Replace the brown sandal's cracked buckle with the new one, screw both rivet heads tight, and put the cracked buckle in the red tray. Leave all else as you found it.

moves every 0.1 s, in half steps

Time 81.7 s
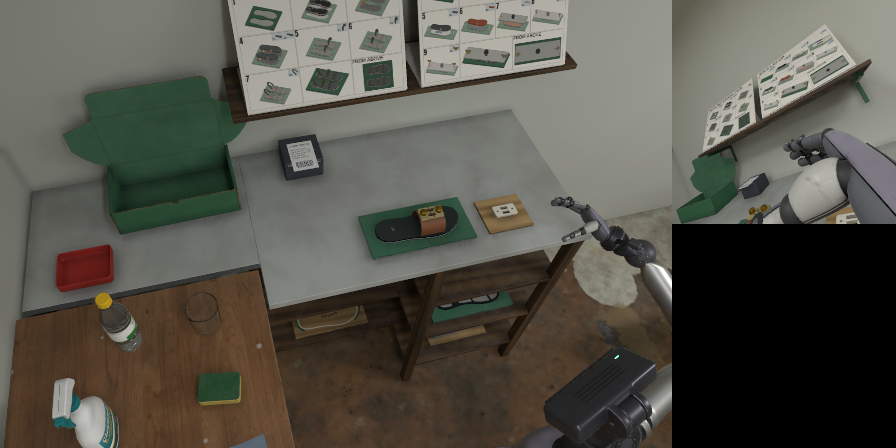C553 R645764453400506494492470595080t513490603i518589604m503590605r489590602e726809382

R497498499
R497496499
R499490498e500492500
R499478498e502480499
R499466498e502468499
R497456499e502456499
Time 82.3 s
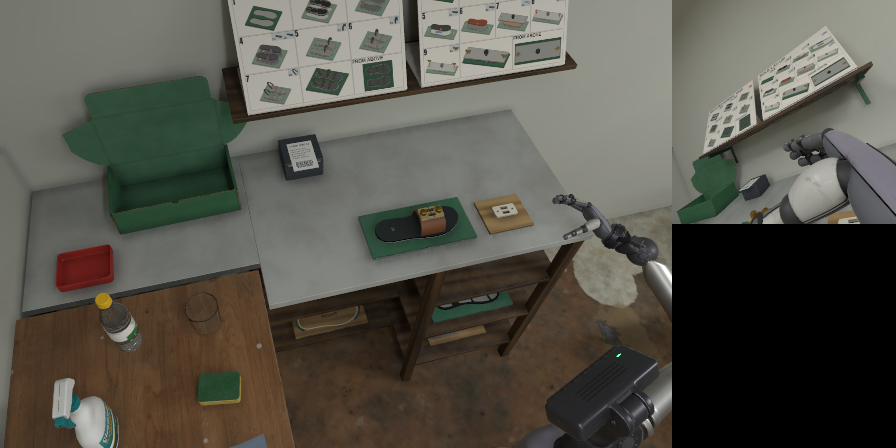C553 R645761453400506494492470595080t513490603i518589604m503590605r489590602e726806382

R497446499e500448500
R497436499e498442501
R498434496e498440501
R498436496e498440501
R497438499e498442501
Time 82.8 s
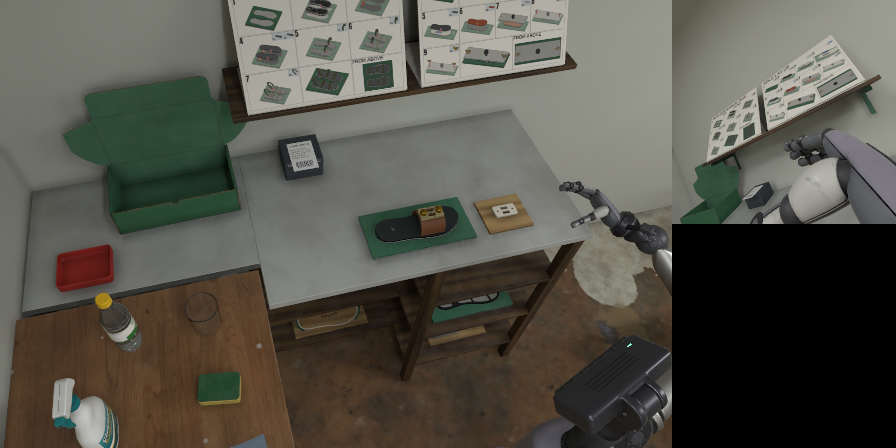C553 R645748453400506494492470595080t513490603i518589604m503590605r489590602e726794382

R497444499e500446500
R497446499e500446500
R497446499e500448500
R499446498e500450500
R499448498e500452500
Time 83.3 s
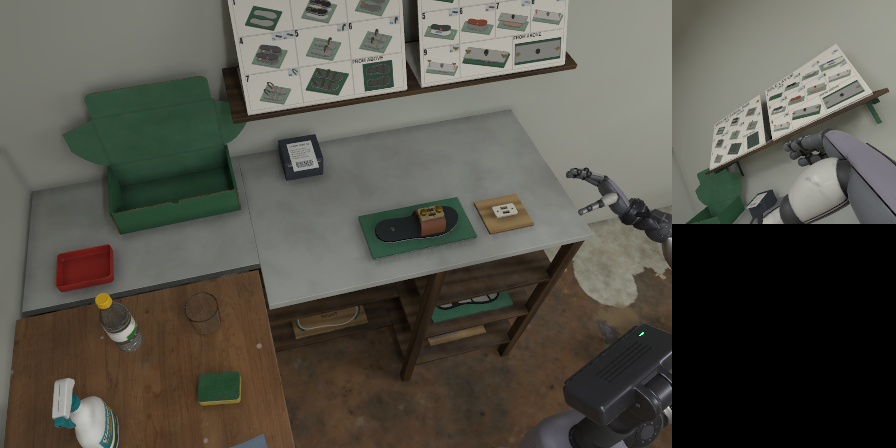C553 R645736453400506494492470595080t513490603i518589604m503590605r489590602e726782382

R497450499e500452500
R497452499e502452499
R497446499e500448500
R497448499e502450499
R499446498e502448499
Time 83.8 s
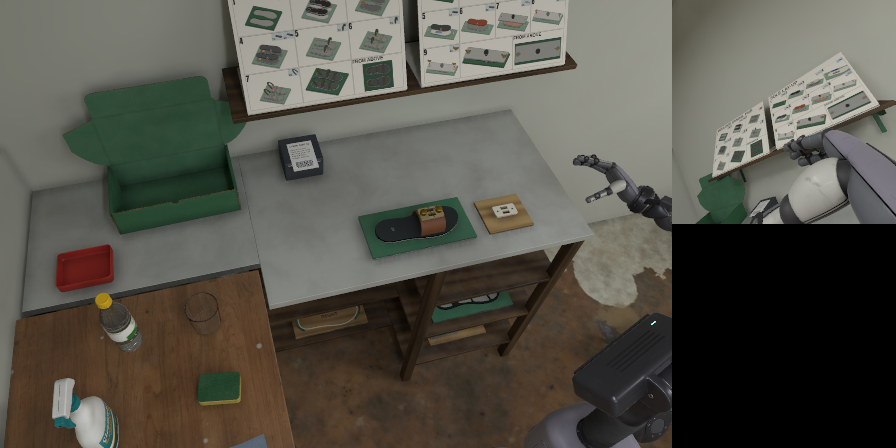C553 R645725453400506494492470595080t513490603i518589604m503590605r489590602e726771382

R499446498e502446499
R499444498e502444499
R496442497e500444500
R496442497e500444500
R496442497e500446500
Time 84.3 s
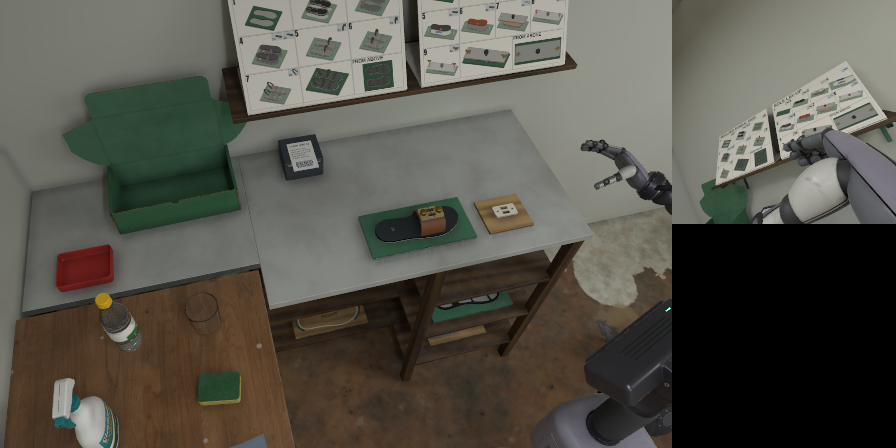C553 R645714453400506494492470595080t513490603i518589604m503590605r489590602e726759382

R497444499e500446500
R497452499e502450499
R497460499e504456498
R499472498e504470498
R499484498
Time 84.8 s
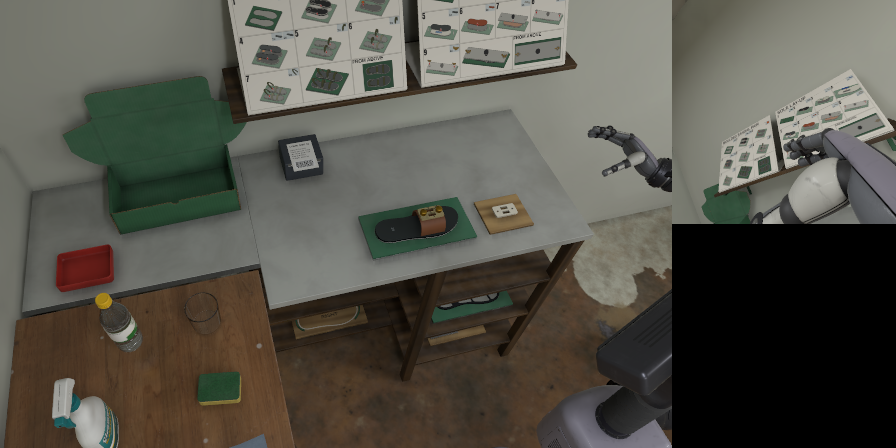C553 R645704453400506494492470595080t513490603i518589604m503590605r489590602e726749382

hold
R497496499
hold
hold
B502501500
B508505499
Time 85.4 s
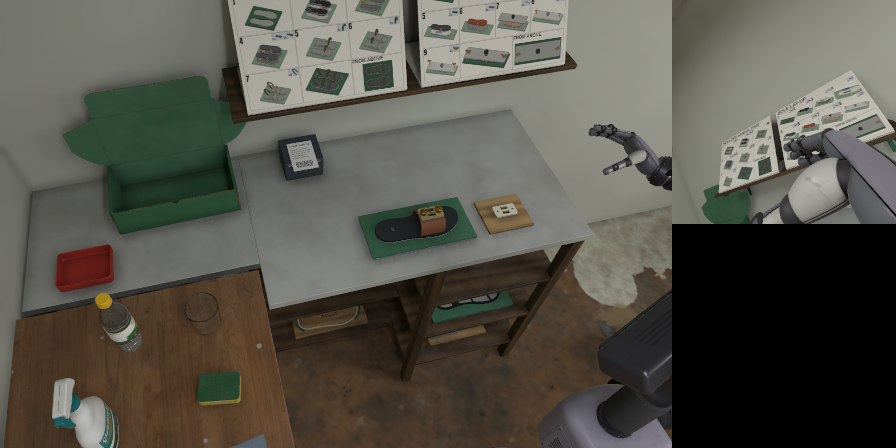C553 R645703453400506494492470595080t513490603i518589604m503590605r489590602e726749382

B518511498
B529518496
B538523495
B545528494
B550531494
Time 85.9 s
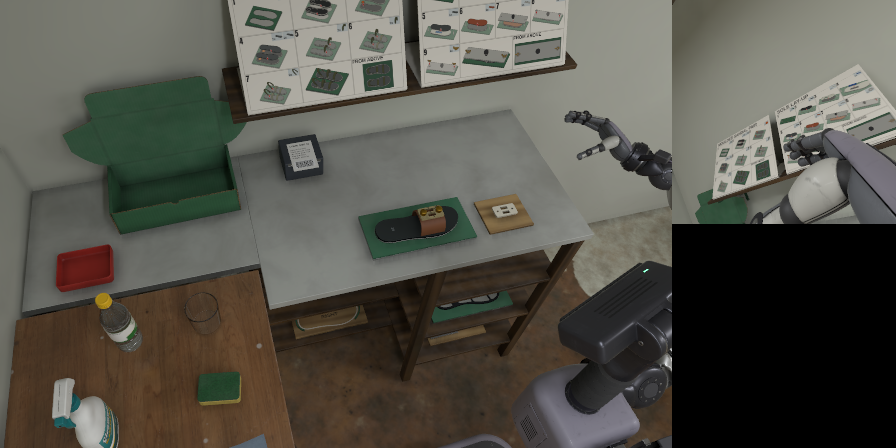C553 R632703465400506495494470595080t513490603i518589604m503590605r489590602e712748393

B554533493
B555533493
B553532493
B549530494
B544526494
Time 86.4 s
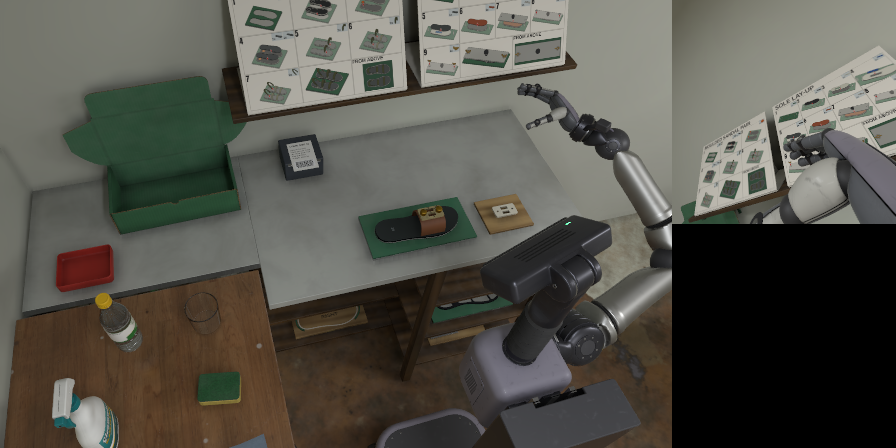C553 R610703488400506498496470595080t513490603i518589604m503590605r489590602e689749413

B536522495
B527516497
B517510498
hold
hold
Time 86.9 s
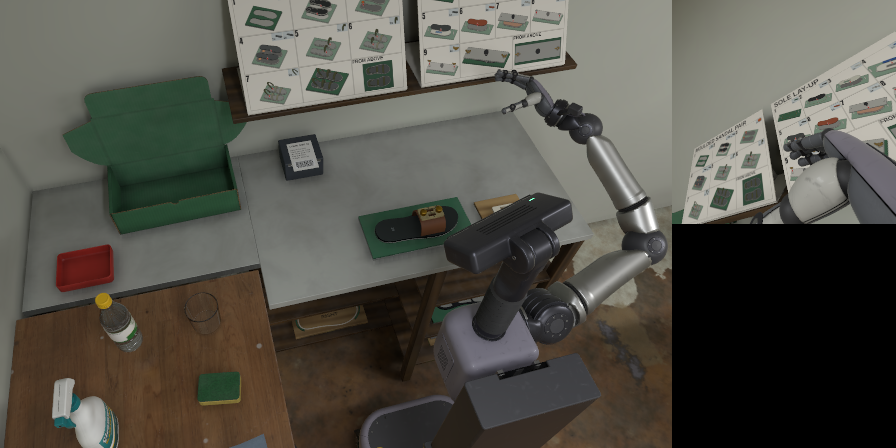C553 R601703499400506499497470595080t513490603i518589604m503590605r489590602e679749422

hold
hold
hold
hold
R499498498r500498500
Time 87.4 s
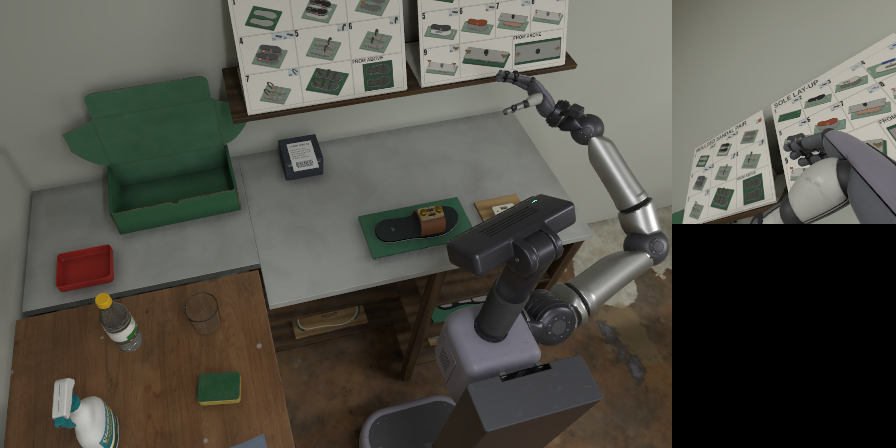C553 R601703498400506499497470595080t513490603i518589604m503590605r489590602e679748422

Ri501500500m501500500r500479500
Ri502500500r501453487
Rm502500500r502449465
Rr502466454
Rr501489468
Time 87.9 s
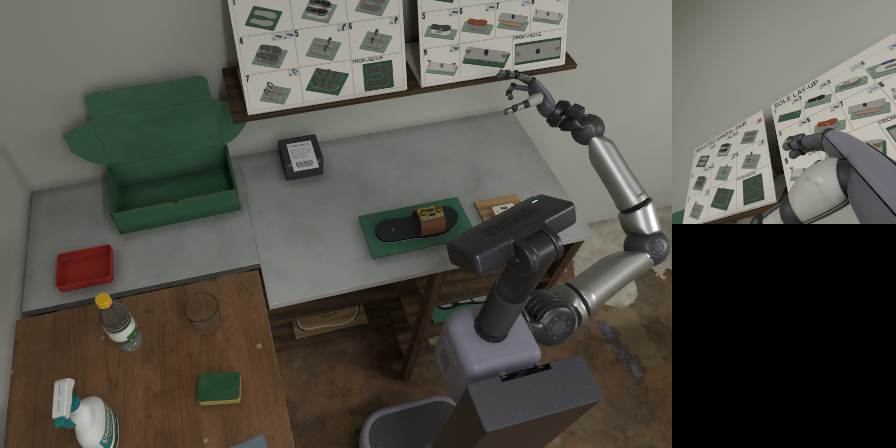C553 R602703498400506499497470595080t513490603i520589604m505590605r491535572e679749422

Rr501499485
Rr500500495
R496500497497498499500t500505501i500492501m500495500
R495504498485492492500t500512501i500485501m500488500
R492512497468486485500m500488500
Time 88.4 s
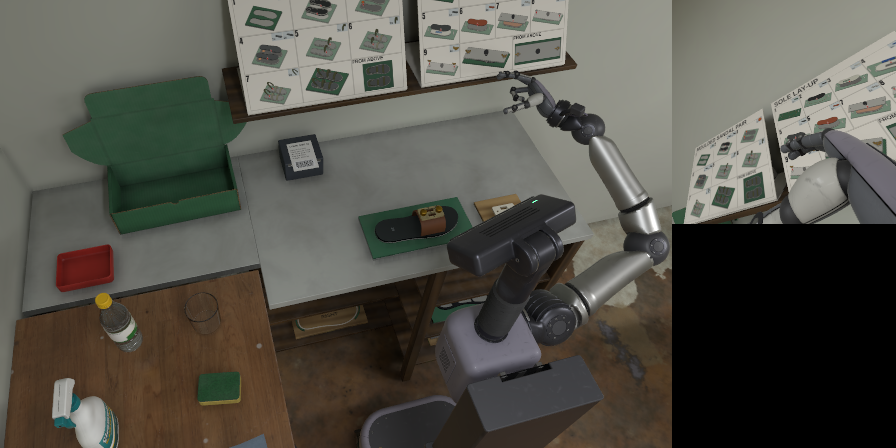C553 R602704498400507497496472596076t513494604i520581606m505585605r491534555e679748422

R486524498445482474500t500513500i500489500m500488500
R479538495429480464500t500512500i500489500m500488500
R473554491418484456500t500513500i500488500m500488500
R469570487415490451500t500513500i500488500m500488500
R462584483418500447500t500511500i500495500m500489500
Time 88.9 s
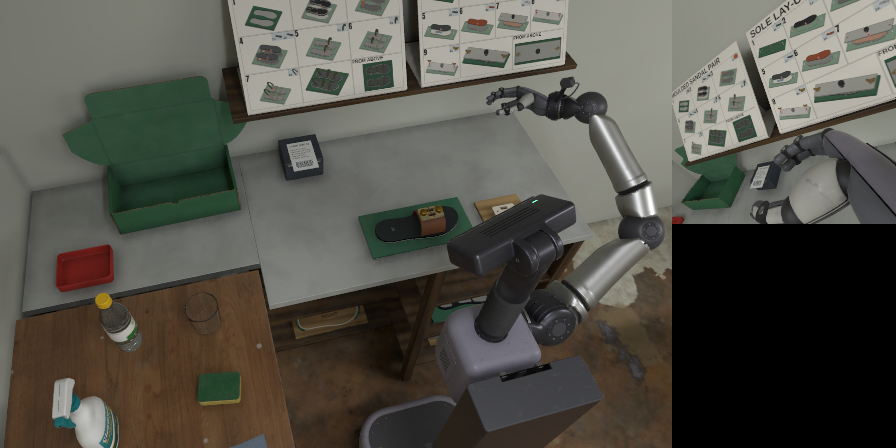C553 R598714496406525477483526595038t513513605i520563605m505566605r491534555e671736426

R459596480421508443500t500503500i500496500m500495500
R456602479426518441500t500503500m500496500e442450518
R455602478430526436500t500501500i500498500e436452519
R455602478438532433500t500506499i500496499m500496499r500500499
R455602478443538430500t500502500i500498500m500499500r501500500
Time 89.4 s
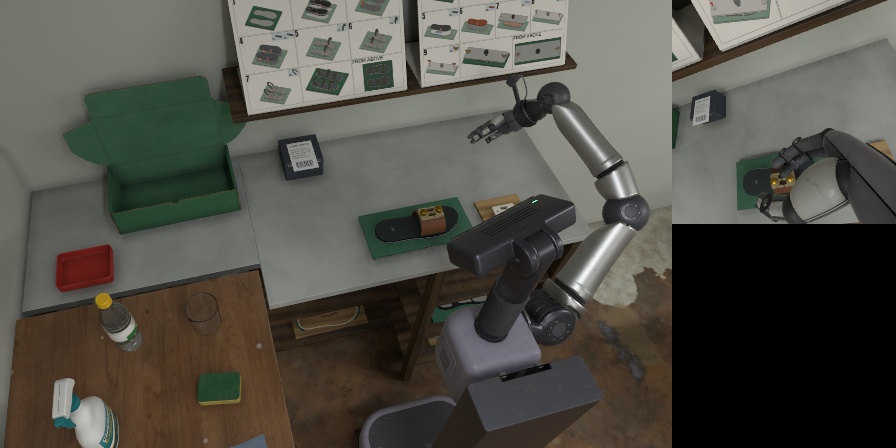C553 R589736491419548468517573566026t513520604i520558605m505558605r491534555e658725429

R455602478453544427500i500501500r500500501
R455602478461550426500i500502500r500500501
R458602478470554426500t500499500m500501500
R461598479478558424500e383474516
R466592481487560424500e376486515
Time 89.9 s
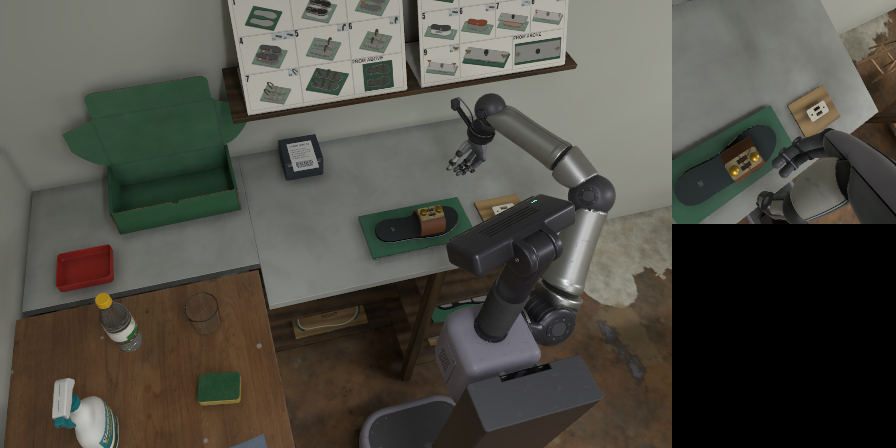C553 R581759487443578475574562526026t513520604i520559605m505558605r492534556e636716432

R470582484497562421500e366496513
R473572487506562421500e361506509
R476562487514560424500
R481550489517550436500e375520495
R489540492516538452500e400522492
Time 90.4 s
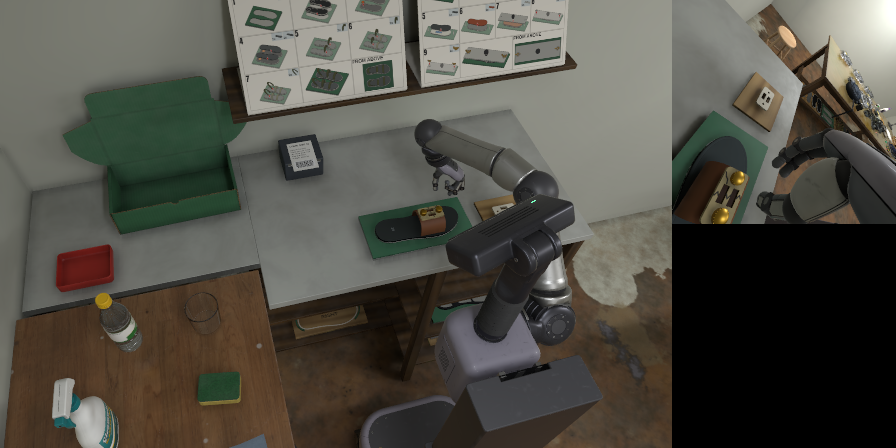C553 R577776485488599495598512487026t513520604i520559605m505559605r492534556e607717434

R495528494511522472500e439516494
R498518496
hold
hold
hold
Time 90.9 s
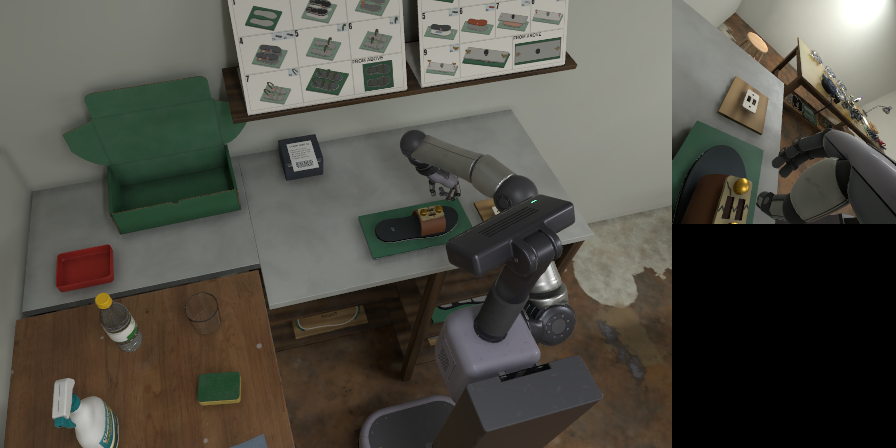C553 R577780485499600500597500477026t513520604i520559605m505559605r492534556e599719433

hold
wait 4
R501508497t500501500i500501500
R502522499t500505499i500498500m500498499r500500499
R503542501t500501500m500499500
R504556503501500497500t500503500i500499500m500498500
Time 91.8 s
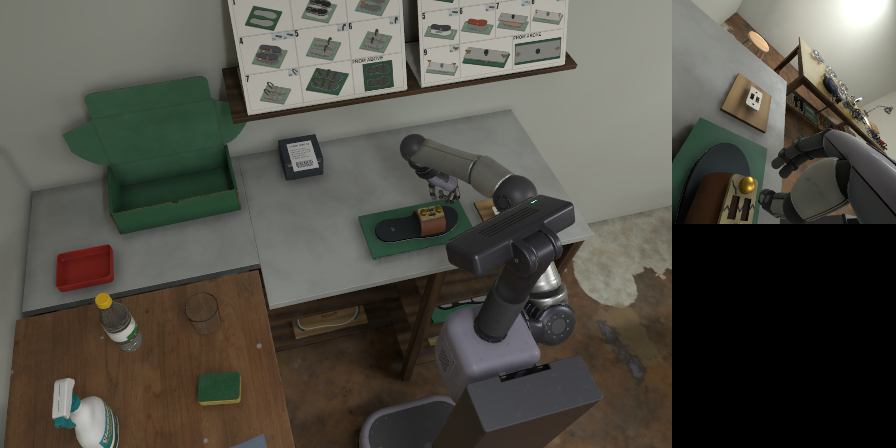C553 R577785485499600500597501477022t513522604i520557605m505558605r492534555e599720434

R503560501t501507498i500497499m500496499r500500498
R502554499t500499500i500500501m500500501r500500501
R501540497m500501500r500500501
R501524497i500501501e504508512
R499512498m500501500e506504508
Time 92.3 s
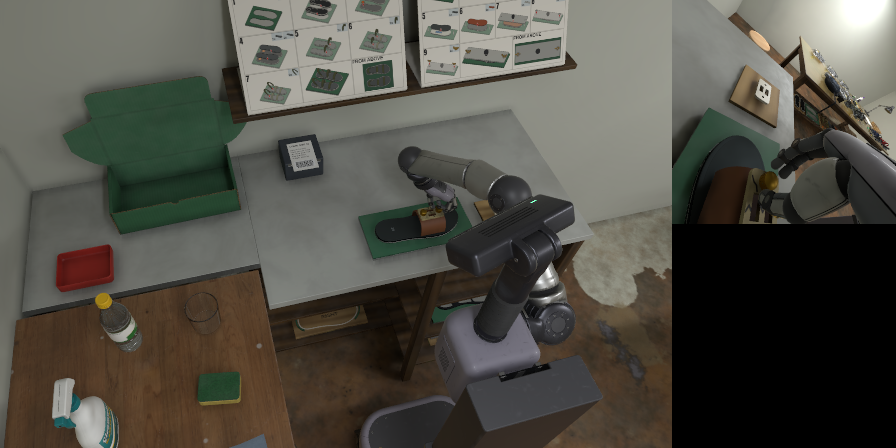C553 R578794486501600500597499477022t513522604i520557606m505557605r492534555e598723436

Re504502504
R499500498
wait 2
Rt500504500i500493499m500495500
hold
R500498500500498500500i500494500m500495500
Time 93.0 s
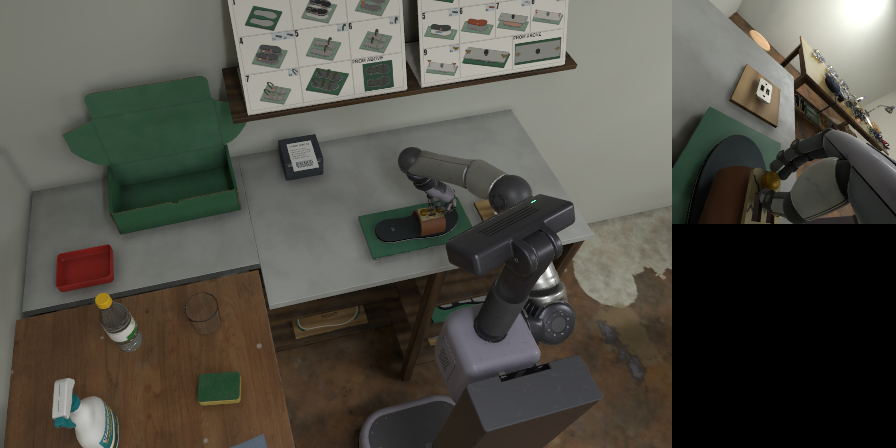C553 R578795486501600500597499477017t513524604i520553605m505554605r492534555e598723437

Rt500503500i500501500m500496500
R499498498501496502500t500503500i500501500
R499500498501490502500t500499500i500498499m500499499
R499500498500468500500t500503499i500495499m500497498r500500499
R499500498500440500500t501508498i499493499m500495498r500500497
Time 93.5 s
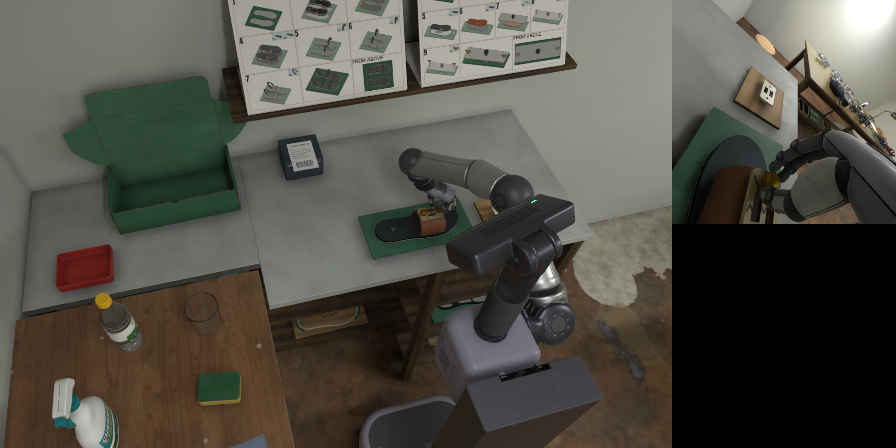C553 R578795486500600500599500485014t513525604i520552605m505552605r492534555e599722436

R499498498500406500500t501507498m500496499e530458467
R499498498500382500500
R499498498500368500500r500500498e570450461
R498498496500362500500t500508498i499495498m500496498r500500498
R498498496500362500500t500509497i499494498r500500498e600464473
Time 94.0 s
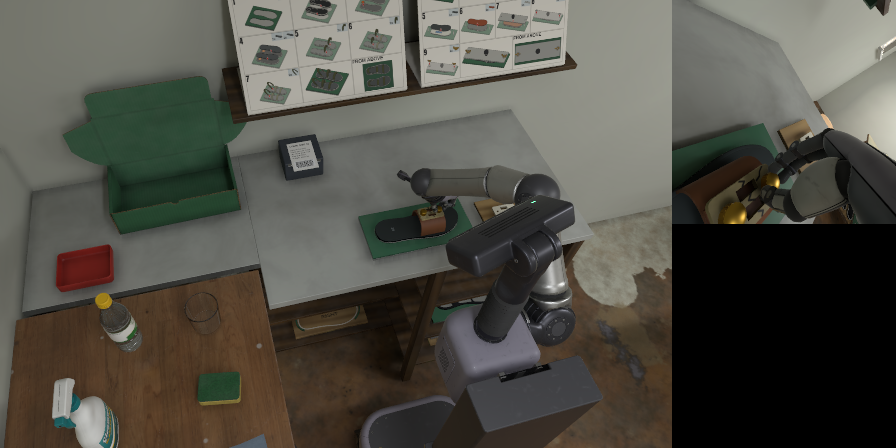C553 R578795486500600500577500563011t513526604i520550606m505550605r492534552e610712428

R498498496500360500500t500510497r500500498
R498498496500362500500r500500498e628496492
R498498496500362500500r500501498
R498498496500368500500r500501498
R498500496501372502500e639564525
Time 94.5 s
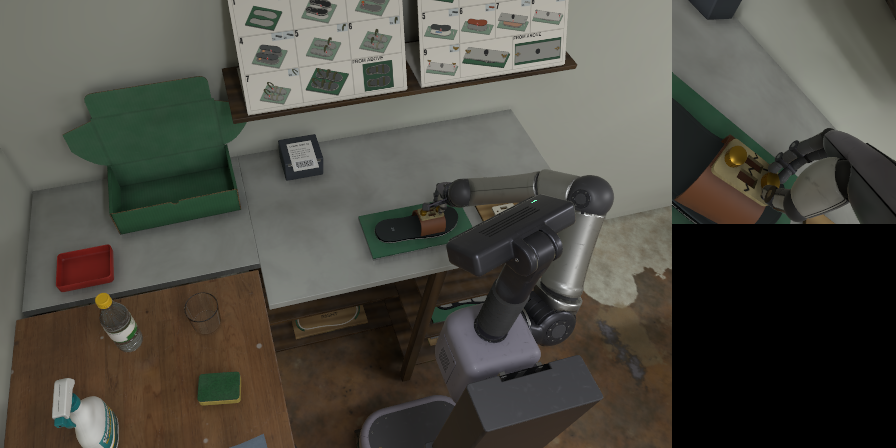C553 R578795485500600499485501599011t513527604i520550606m506551605r492535549e636712427

R499500498501380502500e634590536
R500500500503386501500t501508498r500501499
R500500500502390499500
R500500500502388499500
R500500500500386500500
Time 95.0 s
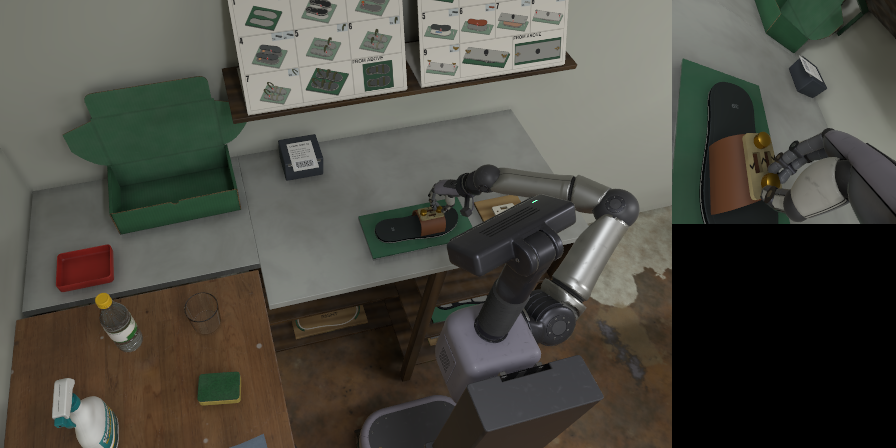C553 R578795485501600500416501554011t512527604i520550605m506550604r492536547e659733435

R502500499500378500500
R500500500501370502500
R500500500501362502500
R499500498499360503500e419542562
R497500499498358501500
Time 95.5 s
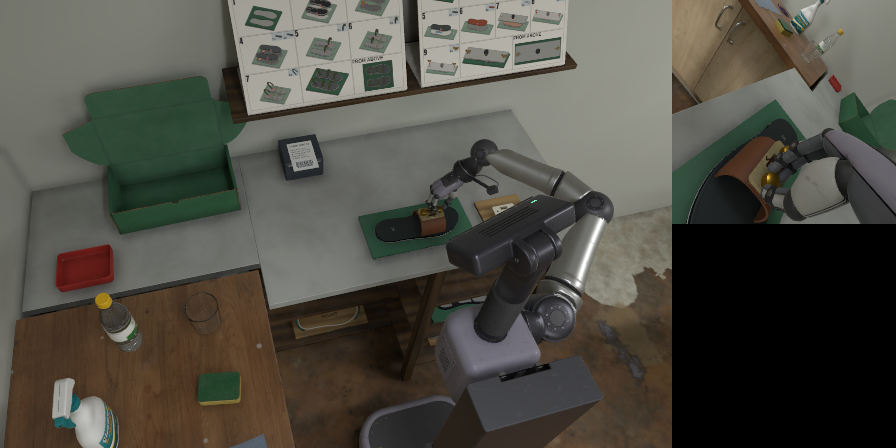C553 R578795486500600500408501462011t513527604i520551606m506551605r492536547e652747447

R497500499500360500500
R497500499500372500500
R497498499500390500500
R497498499500424500500
hold
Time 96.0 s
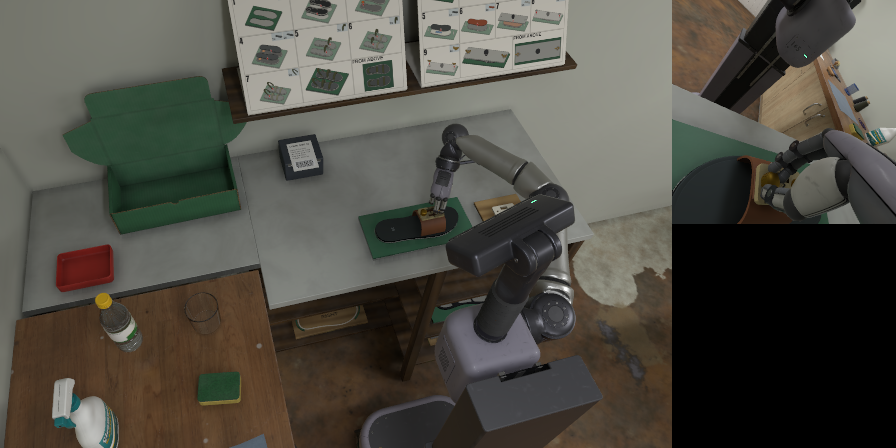C553 R578795486499600499471499404011t513527604i520551606m506551605r492536547e631750455

R499498498502486499500
Rt499505498i499494498m499497499
Ri499495498
hold
Rt499503499i500497499m500499500
Rt500501500i500499500m501500500
Rt500499500i500501500m501501500
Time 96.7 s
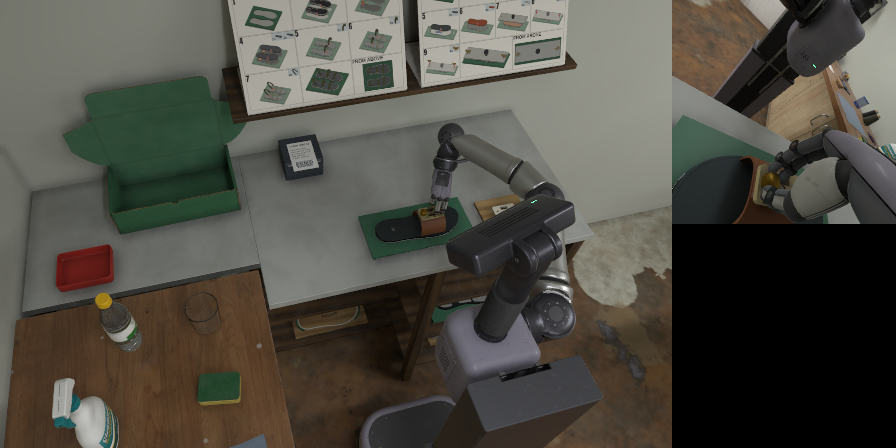C553 R578795486500600500477500403012t513526604i520551606m505551605r492536547e630750455

R499500498500502500500t500498500i500503500m500503500
R499500498500512500500t500497500i500504500m500504500
R499498498500538500500t500497500e534506497
R499496498500568500500t500499500i500504500m500503500r500499502
R501496497500600500500t500499501r500499504
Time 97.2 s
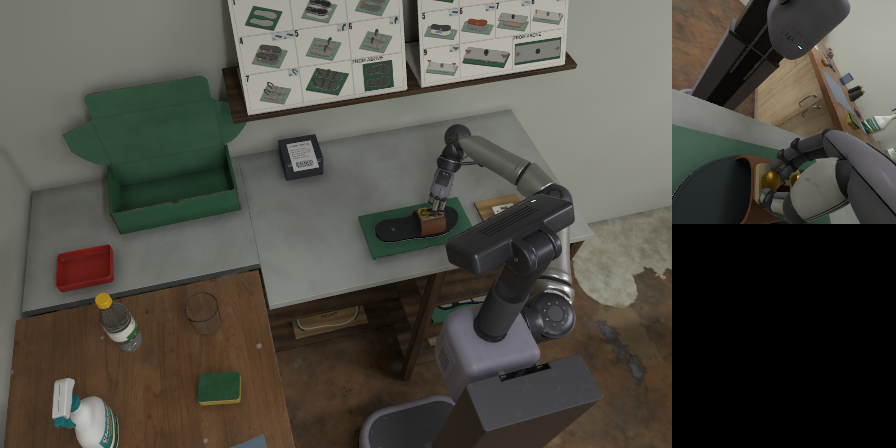C553 R578795486500600500453500412020t513523604i520556606m505556605r492535548e635751455

R500496496500622500500r500498505
R500496496500634500500r500499505
R500496496500640500500r500499504
R497496495499640503500i500499500r500500503e590470438
R497496495500638504500
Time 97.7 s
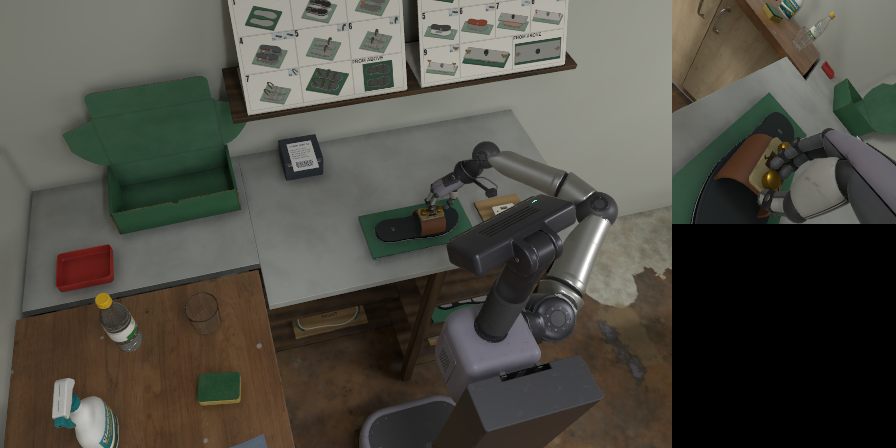C553 R579795486502600500400502493021t512522605i520557606m505556605r492534555e656745445

R496496496502630504500
R496496496502622504500
R494496496501616502500
R496496496499610503500
R498496496499610503500
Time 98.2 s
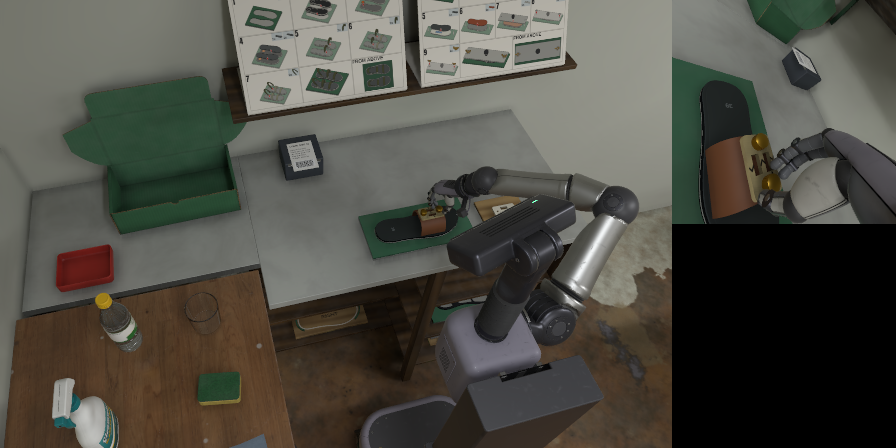C553 R578794485501600499431501573021t512522605i520556606m505556605r492534555e655726433

R499498498501612502500
R500498500503616501500
R498498501503624501500e354438458
R498498501503632501500
R496498502501638502500
